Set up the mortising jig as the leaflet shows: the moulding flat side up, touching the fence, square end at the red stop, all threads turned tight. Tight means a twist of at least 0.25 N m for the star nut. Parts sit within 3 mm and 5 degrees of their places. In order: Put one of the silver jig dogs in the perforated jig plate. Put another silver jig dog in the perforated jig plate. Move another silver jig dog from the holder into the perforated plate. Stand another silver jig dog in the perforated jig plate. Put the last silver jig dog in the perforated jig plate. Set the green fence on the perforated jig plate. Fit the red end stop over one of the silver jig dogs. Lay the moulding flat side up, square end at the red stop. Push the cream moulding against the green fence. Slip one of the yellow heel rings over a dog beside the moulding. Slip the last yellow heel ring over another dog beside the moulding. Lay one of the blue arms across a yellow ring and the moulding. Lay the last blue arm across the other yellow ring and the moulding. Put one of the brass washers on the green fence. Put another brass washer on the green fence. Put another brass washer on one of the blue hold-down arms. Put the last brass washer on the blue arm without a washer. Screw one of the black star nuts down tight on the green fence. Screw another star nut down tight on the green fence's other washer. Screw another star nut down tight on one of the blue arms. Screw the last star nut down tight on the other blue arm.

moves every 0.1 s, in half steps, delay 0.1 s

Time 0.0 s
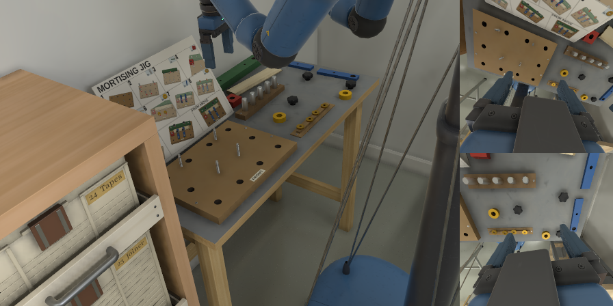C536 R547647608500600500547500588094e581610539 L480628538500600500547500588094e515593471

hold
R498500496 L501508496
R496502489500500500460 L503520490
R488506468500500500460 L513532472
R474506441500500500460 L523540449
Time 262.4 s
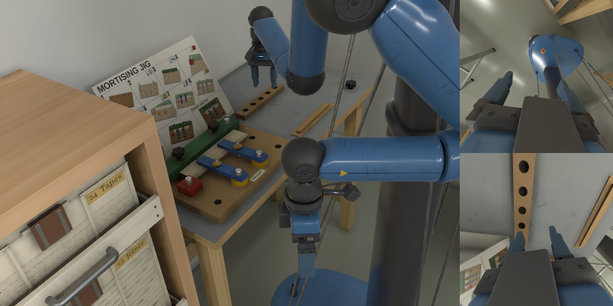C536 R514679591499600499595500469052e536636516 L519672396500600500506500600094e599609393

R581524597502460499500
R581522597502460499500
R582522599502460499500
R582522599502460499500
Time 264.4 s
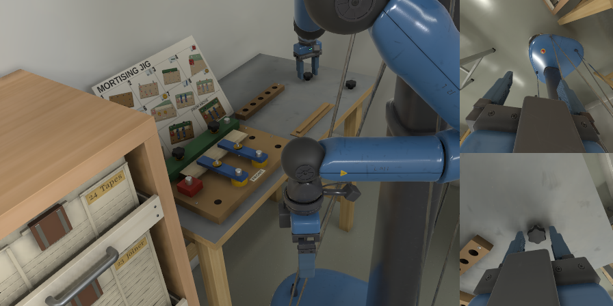C536 R555697637500600500592500538052e546616561 L519672396500600500506500600094e599609392

R500502500
R500500500500498500475
hold
R500500500
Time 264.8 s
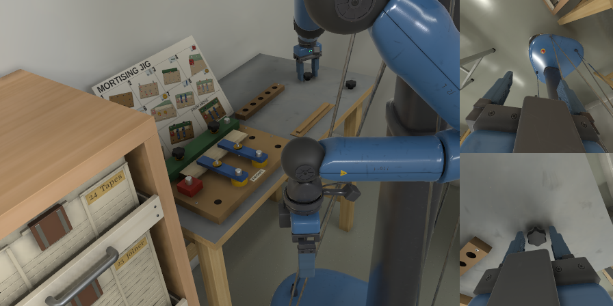C536 R555698637500600500592500539052e546616561 L519672396500600500506500600094e599609392

hold
hold
hold
hold
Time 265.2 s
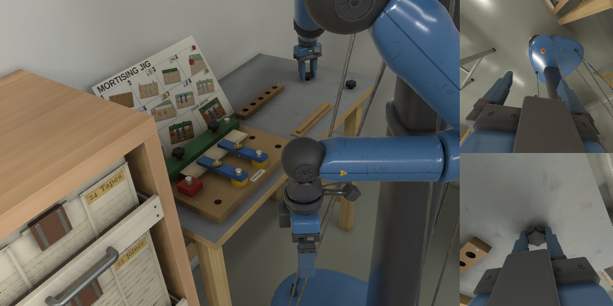C536 R555698637500600500592500539036e546616561 L519672396500600500506500600094e599609392

hold
R500492500
R500484500
R496478495500494500500
R490472487500484500500
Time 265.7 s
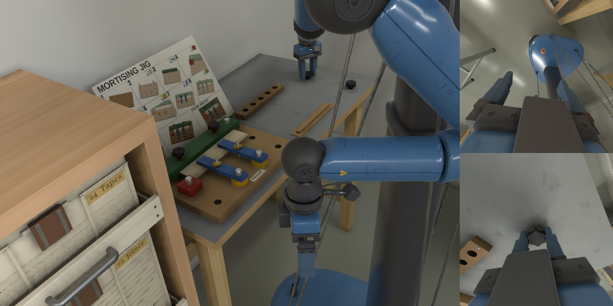C536 R555697637500600500592500539036e546616560 L519672396500600500506500600094e599609392

R474470466500462500500
R455468446500442500500
R438468427500428500500
R427468412500418500500
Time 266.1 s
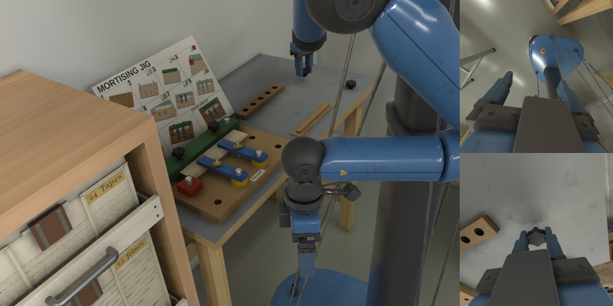C536 R549691630500600500578500562036e543623550 L519672396500600500506500600094e599609392

R424472405497416499500
R423474403497416499500
R424476405498416501500
R424478405498414501500
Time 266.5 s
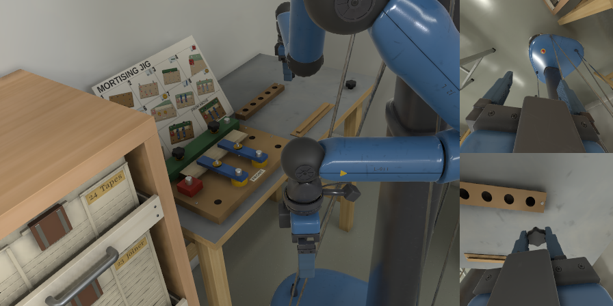C536 R533684610501600500528499596036e538632531 L519672396500600500506500600094e599609392

R423480403498414501500
R425482402498416501500
R427484402498416501500
R428484401498414501500
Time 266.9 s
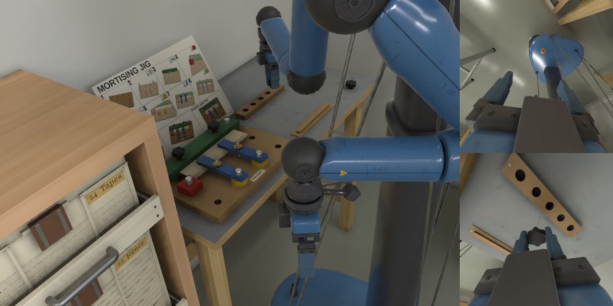C536 R517679589501600500465500594036e537636514 L519672396500600500506500600094e599609392

R431486397498414501500
R433488396498416501500
R435488396498416501500
R437490395498416501500
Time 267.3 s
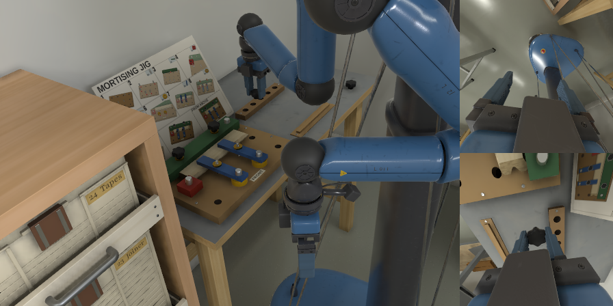C536 R502676567501600501416501554036e541637501 L519672396500600500506500600094e599609392

R440494393498414501500
R442496392498414501500
R446498391496416502500
R449500389496416502500
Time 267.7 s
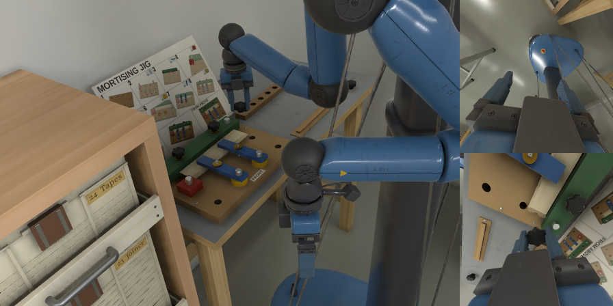C536 R489674544501600501400501493036e549636496 L519672396500600500506500600094e599609392

R452504385498416501500
R456508384498416501500
R460512384498414501500
R467514388498416501500
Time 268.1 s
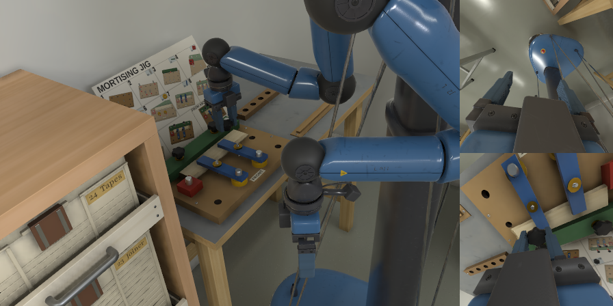C536 R479675520501600501424501436036e553636500 L519672396500600500506500600094e599609392

R474514400498422501500
R480514417496432500500
R487514447497452499500
R493512475498474501500
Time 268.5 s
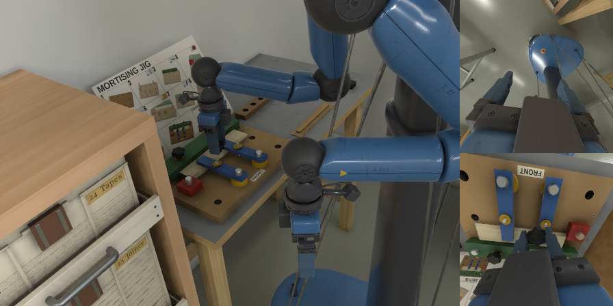C536 R473677498500600501472501404036e550636504 L519672396500600500506500600094e599609392

R498506490498490501500
hold
hold
hold
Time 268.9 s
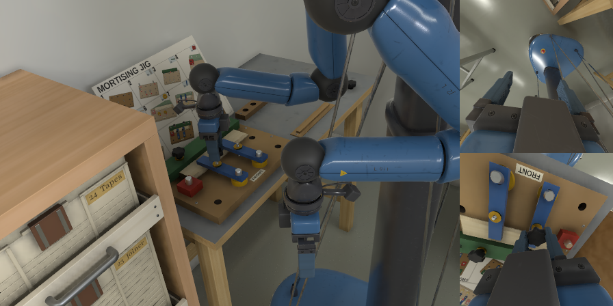C536 R472679495500600500483500401036e550636504 L519672396500600500506500600094e599609392

R499502498
R499506498
R500510500
R500510500
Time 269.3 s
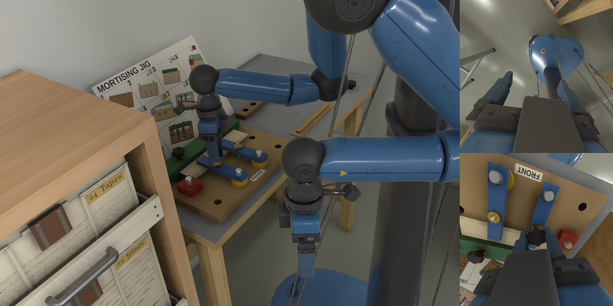C536 R472680494500600500483500401036e550636504 L519672396500600500506500600094e599609392

R500508500
R500506500
R500508500
R500510500
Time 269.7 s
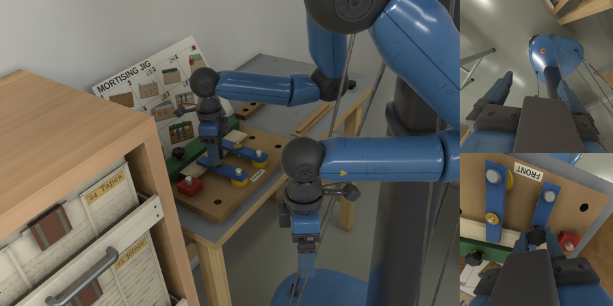C536 R472682495500600500483500401036e550636504 L519672396500600500506500600094e599609392

hold
hold
hold
R500504500
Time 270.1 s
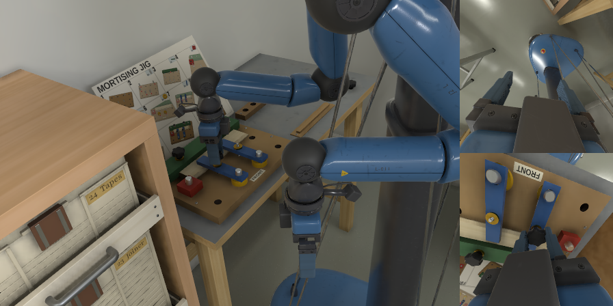C536 R472682495500600500483500401036e550636504 L519672396500600500506500600094e599609392

R500498500
hold
R498498501
R498502501
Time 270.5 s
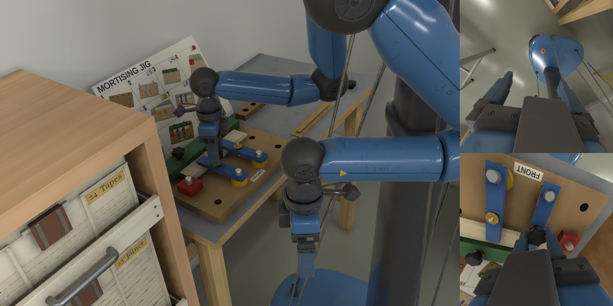C536 R472681495500600500483500401036e550636504 L519672396500600500506500600094e599609392

R500504500
R499504498
R500504500
hold
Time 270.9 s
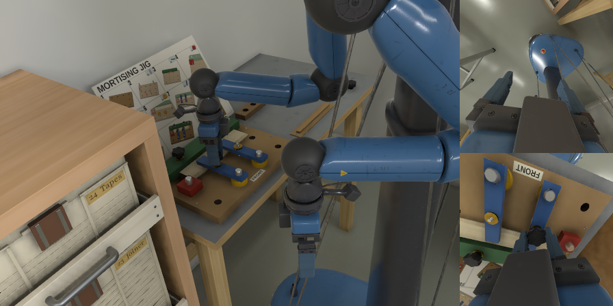C536 R472682495500600500483500401036e550636504 L519672396500600500506500600094e599609392

hold
R499500498501548502500
R499500498500596500500
R499500498500614500500
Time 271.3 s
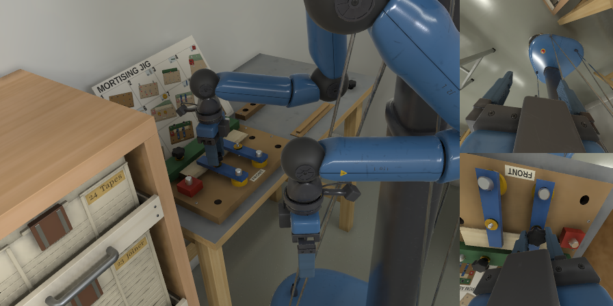C536 R472682495500600500459500409036e550636504 L519672396500600500506500600094e599609392

R499500498500616500500
R499500498500616500500
R499500498500616500500
R499500498500616500500
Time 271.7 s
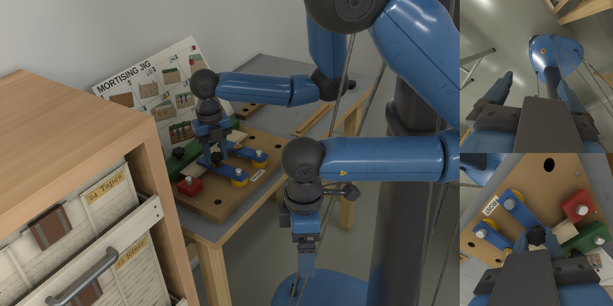C536 R472683495500600500404500473036e550636504 L519672396500600500506500600094e599609392

R499500498500618500500
R499500498500616500500
R499500498500616500500
R497500499500616500500
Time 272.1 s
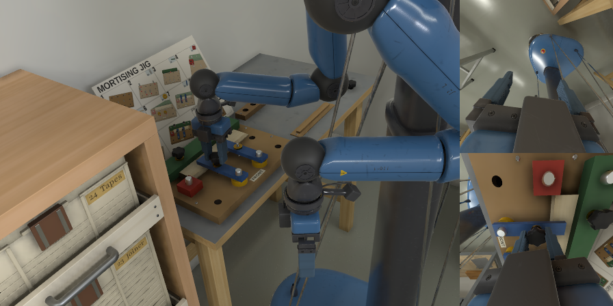C536 R472683495500600500418500557036e550636504 L519672396500600500506500600094e599609392

R497500499500618500500
R497500499500618500500
R497500499500616500500
R498500501500616500500
